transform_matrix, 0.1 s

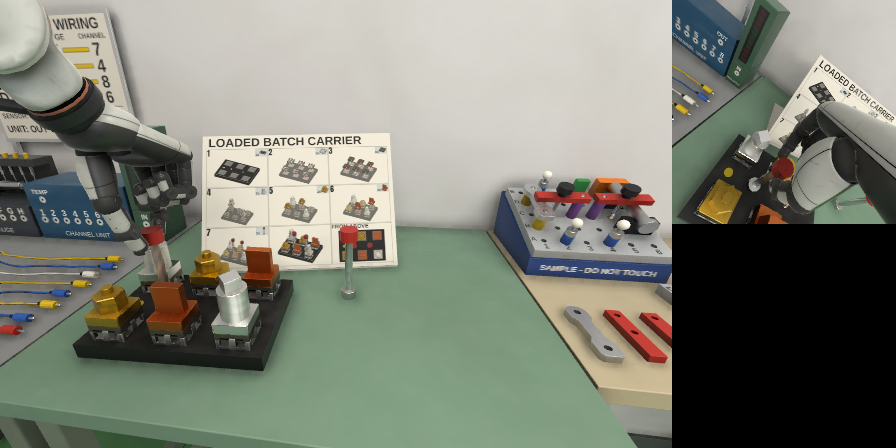R 545 -77 983, 2 -1 -100, 100 5 2, 17, tips 19 41 176, 25 96 178, 9 63 99, -14 58 88, -31 58 79. Base. Camera 160 -420 1180, 91 13 -40, 14 -99 -1
matrix: -0.045 0.999 0.022 0.545 0.999 0.046 -0.008 -0.077 -0.009 0.021 -1.000 0.983; gripper: 0.017; thumb: 0.019 0.041 0.176; index: 0.025 0.096 0.178; middle: 0.009 0.063 0.099; ring: -0.014 0.058 0.088; little: -0.031 0.058 0.079
base: 0.000 0.000 0.000

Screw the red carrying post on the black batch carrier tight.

matrix: -0.045 0.999 0.022 0.545 0.999 0.045 -0.008 -0.077 -0.009 0.021 -1.000 0.983; gripper: 0.008; thumb: 0.001 0.049 0.176; index: 0.041 0.088 0.178; little: -0.030 0.058 0.079
